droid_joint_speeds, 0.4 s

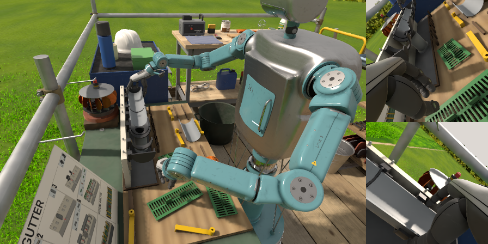R joints 31 53 -18 93 47 -52 18, 584 -412 918, 21 6 -98, 98 -2 21, 50, tips 15 4 124, 15 93 127, 6 45 63. L joints 51 36 -48 85 78 -66 -41, 522 160 856, -1 -2 -100, -33 94 -1, 16, tips 15 -31 124, 24 -63 125, 6 -62 125. Torso joints 312. Base. Camera 615 650 1456, -23 -79 -57, -97 25 4

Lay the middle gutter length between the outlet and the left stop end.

[-0.78, 0.52, 0.49, 0.71, 0.21, 0.03, 0.41, 0.41, 0.000, -0.016, 0.000, 0.000, 0.010, 0.000, 0.000, -0.004, 0.015, 0.00, 0.00, 0.00, -0.01, 0.00, 0.00, 0.00, 0.83, 0.000, 0.000, 0.000, 0.000, 0.000, 0.000, 0.000, 0.000, 0.000, 0.000, 0.000, 0.000, 0.000]
